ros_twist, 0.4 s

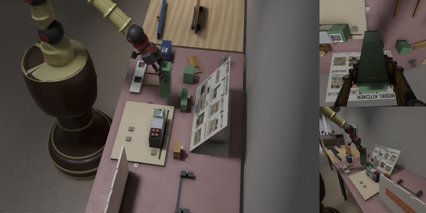R 611 -215 244, 48 -6 -88, 16 99 2, 58. Base. Camera 596 -1389 1511, -1 61 -79, 100 -1 -2

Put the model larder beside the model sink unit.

twist: {linear: {x: -0.047, y: -0.148, z: -0.068}, angular: {x: 0.00, y: 0.00, z: -0.03}}
gripper: {position: 0.049}
cmd_vel: {linear: {x: 0.000, y: 0.000}, angular: {z: 0.000}}
